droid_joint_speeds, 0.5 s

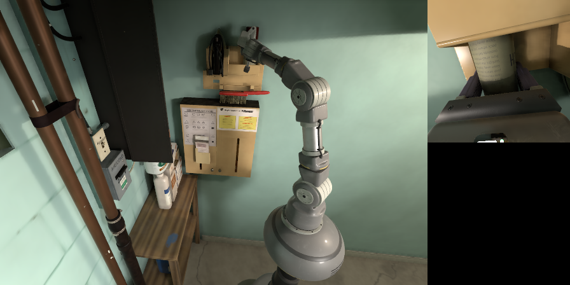R joints -4 11 -16 72 121 -38 -117, 613 -219 1758, 70 -70 -18, 71 71 0, 68. Torso joints 379. Camera -199 672 1973, 65 -52 -55, -62 -78 0

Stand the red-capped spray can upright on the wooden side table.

[0.17, 0.17, 0.15, -0.64, 0.42, -0.28, -0.56, 0.38, 0.000]
